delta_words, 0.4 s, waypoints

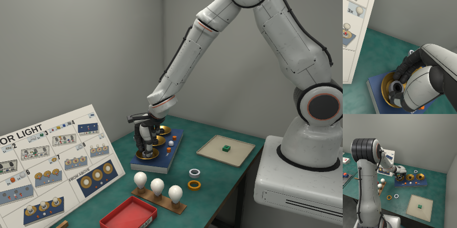R -112 531 921, 0 100 0, -45 0 89, 32, tips 24 37 176, 33 89 177, 9 90 177, -14 58 88, -30 56 79. Base. Camera 594, 0 37 93, 100 1 0

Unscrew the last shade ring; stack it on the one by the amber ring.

R right 2 down 2 ccw 15 close 1t500500500i500500500m500500500r500500500l500500500 B500501500
